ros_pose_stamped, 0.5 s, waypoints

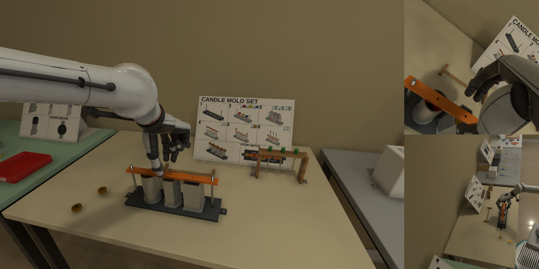R 502 12 164, 1 0 -100, 95 31 1, 54, tips 21 29 176, 34 104 178, 9 105 178, -14 57 93, -30 56 84. Base. Camera 157 -332 495, 77 46 -44, 51 -86 -2
pose: {position: {x: 0.5022, y: 0.0122, z: 0.1638}, orientation: {x: 0.588, y: 0.809, z: 0.002, w: 0.002}}
gripper: {position: 0.0539}
thumb: {thumb_x: 0.0210, thumb_y: 0.0295, thumb_z: 0.1762}
index: {index_x: 0.0337, index_y: 0.1041, index_z: 0.1778}
middle: {middle_x: 0.0088, middle_y: 0.1052, middle_z: 0.1779}
ring: {ring_x: -0.0138, ring_y: 0.0570, ring_z: 0.0930}
little: {little_x: -0.0304, little_y: 0.0557, little_z: 0.0838}
base: {forward: 0.0000, left: 0.0000, turn_left: 0.000}

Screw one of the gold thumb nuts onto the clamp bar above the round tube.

pose: {position: {x: 0.4648, y: 0.1201, z: 0.1778}, orientation: {x: 0.593, y: 0.805, z: 0.000, w: 0.000}}
gripper: {position: 0.0555}
thumb: {thumb_x: 0.0212, thumb_y: 0.0283, thumb_z: 0.1762}
index: {index_x: 0.0337, index_y: 0.1048, index_z: 0.1777}
middle: {middle_x: 0.0088, middle_y: 0.1050, middle_z: 0.1778}
ring: {ring_x: -0.0137, ring_y: 0.0565, ring_z: 0.0932}
little: {little_x: -0.0300, little_y: 0.0557, little_z: 0.0839}
